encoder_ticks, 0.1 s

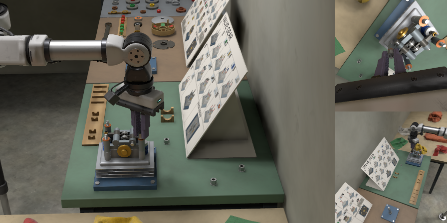R joints 79 111 -94 77 -69 90 121, 695 -376 142, 0 0 -100, -83 55 0, 13. Torso joints 584. Base. Camera 749 -1532 890, 1 86 -51, 100 -2 -1
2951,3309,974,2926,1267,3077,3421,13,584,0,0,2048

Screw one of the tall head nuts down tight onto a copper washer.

2952,3316,965,2931,1271,3070,3500,28,584,0,0,2048
